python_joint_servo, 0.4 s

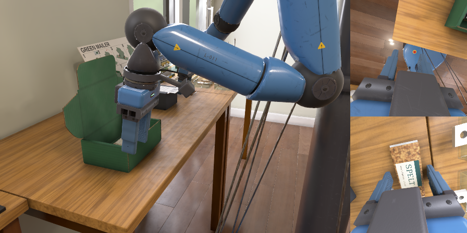R joints 49 34 38 9 -64 -45, 469 -621 18, 20 -3 -98, -14 -99 0, 78. L joints 17 -22 135 2 -105 -16, 309 275 167, 15 0 -99, 0 -100 0, 45. Torso joints 783. Base. Camera 60 785 439, 28 -89 -36, -95 -30 0
right.servo_j([0.861, 0.601, 0.660, 0.153, -1.109, -0.778])
right.gripper.move(0.078)
left.servo_j([0.292, -0.385, 2.363, 0.041, -1.837, -0.274])
left.gripper.move(0.045)
torso.move(0.783)
base.move(0.000, 0.000, 0.000)

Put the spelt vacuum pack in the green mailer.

right.servo_j([0.860, 0.600, 0.660, 0.153, -1.107, -0.777])
right.gripper.move(0.044)
